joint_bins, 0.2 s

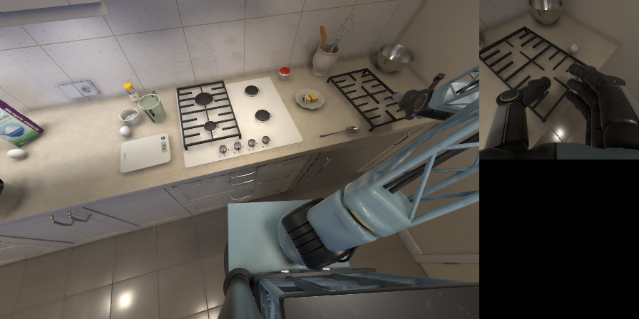R joints 67 22 17 122 -26 -18 101, 567 -557 163, 66 -49 -58, -60 -80 0, 30, tips 0 -28 176, 30 26 178, 0 25 178, -30 25 178. Torso joints 486. Base. Camera 6 200 713, 49 -2 -87, -5 -100 0

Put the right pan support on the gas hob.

128 128 128 128 128 128 128 50 128 128 128 128 128 128 128 128 128 128 128 128 128 129 128 142
